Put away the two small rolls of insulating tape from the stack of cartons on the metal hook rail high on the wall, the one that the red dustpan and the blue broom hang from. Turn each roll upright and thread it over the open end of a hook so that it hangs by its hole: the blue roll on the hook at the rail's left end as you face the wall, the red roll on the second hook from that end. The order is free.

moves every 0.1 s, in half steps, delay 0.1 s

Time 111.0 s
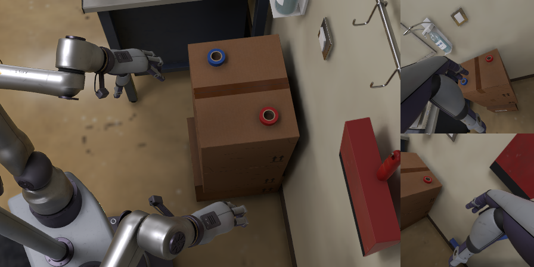C568 R498789312500600500589500547105t516488636i528615637m506616638r482616634 L449789404500600500411500454106t517512636i528385637m506384638r482384634

hold
L511506502
L526514504
L547524508500502500500
L564532511500504500500
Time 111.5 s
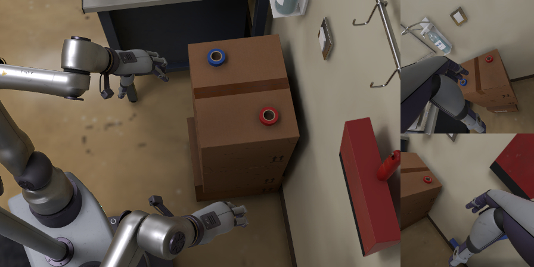C568 R498789312500600500589500546105t516488636i528615637m505616638r482616634 L453791405500600500411500454106t517512636i528385637m506384638r482384634

L579542513500504500500
L590548513500504500500
L592550514501504498500
L594554515501504498500
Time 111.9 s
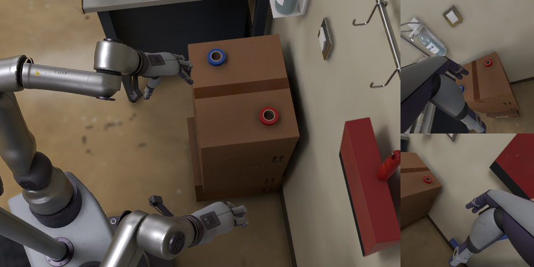C568 R498789312500600500589500546105t516488636i528615637m506616638r482616634 L470800408499600500410499457106t517512636i528385637m505384638r482384634

L594554515501504498500
L592554514501504498500
L594556515501504498500
L594558515501504498500
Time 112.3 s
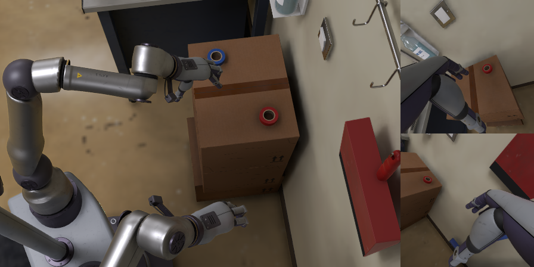C568 R498789312500600500589500546105t516488636i528615637m506616638r482616634 L490812411499600500408499460106t517512636i528385637m506384638r482384634

L592558514501504498500
L590562513501504498500
L589562512499504497500
L588564514501504498500
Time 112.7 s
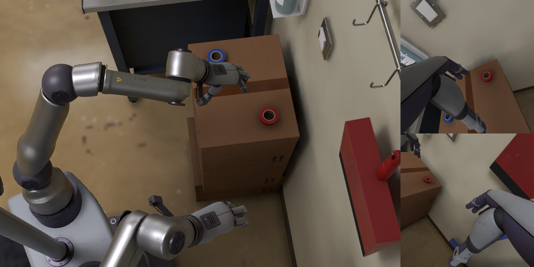C568 R498789312500600500589500546105t516488636i528615637m505616638r482616634 L512827414500600500407500464106t517512636i528385637m506384638r482384634

L585564515501504498500
L583568514500504500500
L577574512500504500500
L574578510501504498500
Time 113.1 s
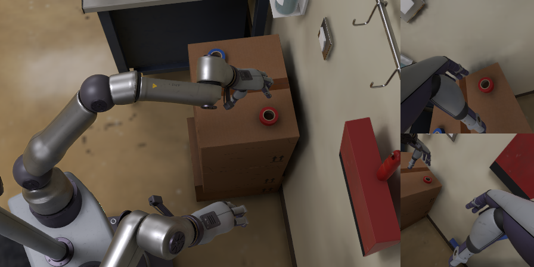C568 R498789312500600500589500546105t516488636i528615637m505616638r482616634 L528839416499600500406499466106t517512636i528385637m506384638r482384634

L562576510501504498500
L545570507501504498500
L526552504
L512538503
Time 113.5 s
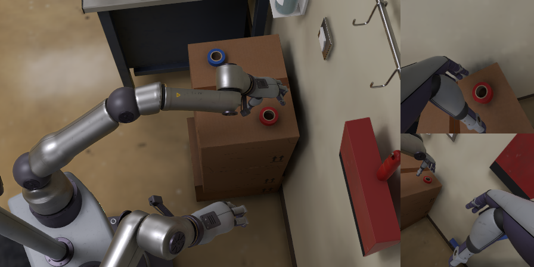C568 R498789312500600500589500546105t516488636i528615637m506616638r482616634 L540855418499600500405499469106t517512636i528385637m506384638r482384634

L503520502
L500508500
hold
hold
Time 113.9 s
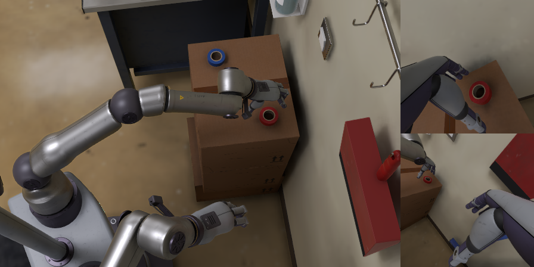C568 R498789312500600500589500546105t516488636i528615637m505616638r482616634 L541859418500600500405500469106t517512636i528385637m505384638r482384634

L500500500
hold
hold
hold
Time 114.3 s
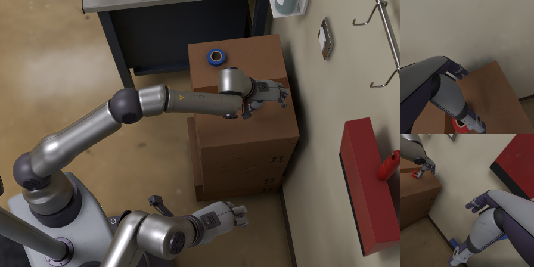C568 R498789312500600500589500546105t516488636i528615637m506616638r482616634 L541859418500600500405500469106t517512636i528385637m505384638r482384634

hold
L489500510
L476500520
L460500531
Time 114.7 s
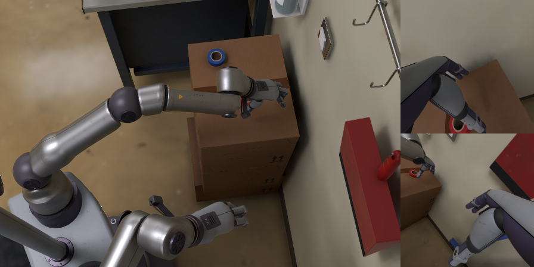C568 R498789312500600500589500546105t516488636i528615637m505616638r482616634 L539859420500600500405500469106t517512636i528385637m506384638r482384634

L451500538
L449500541
L458500533
L469500523
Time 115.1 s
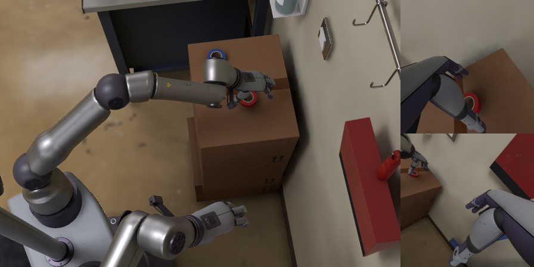C568 R498789312500600500589500546105t516488636i528615637m506616638r482616634 L529859428500600500405500469106t517512636i528385637m506384638r482384634

L482500515
L491500506
hold
hold
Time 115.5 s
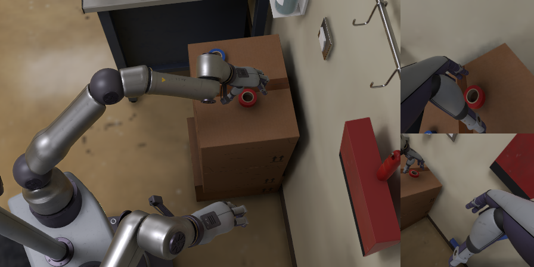C568 R498789312500600500589500546105t516488636i528615637m506616638r482616634 L526859430500600500405500469106t517512636i528385637m505384638r482384634

hold
L494504506
L488510512
L488524512
L495540504
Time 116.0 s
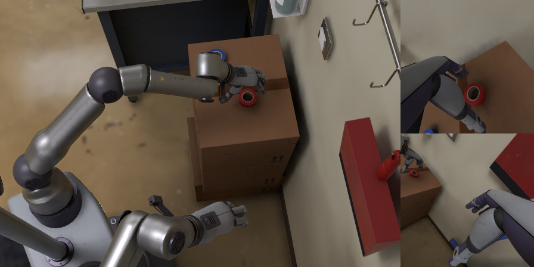C568 R498789312500600500589500547105t516488636i528615637m505616638r482616634 L524861432500600500405500469106t517512636i528385637m505384638r482384634

L499544502
L499538502
L500526500
L500516500
